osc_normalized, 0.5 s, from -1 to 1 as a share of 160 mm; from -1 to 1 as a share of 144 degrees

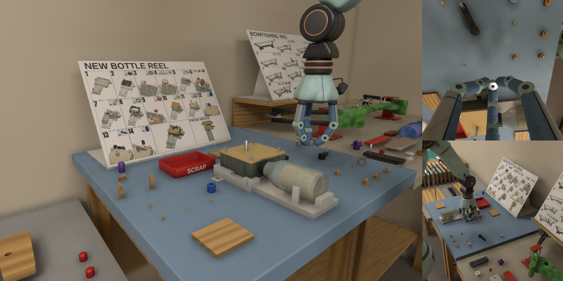R 325 54 78, 1 0 -100, -78 62 -1, 13, tips 0 -14 146, 13 8 146, -13 7 146. Base. Camera -22 610 243, 77 -58 -26, -60 -80 -1

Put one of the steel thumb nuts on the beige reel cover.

[0.057, 0.580, 0.225, -0.003, 0.001, 0.224, 1.00, 0.000, 0.000, 0.000, 0.000, 0.000, 0.000, 0.000, 0.000, 0.000, 0.000, 0.000, 0.000]
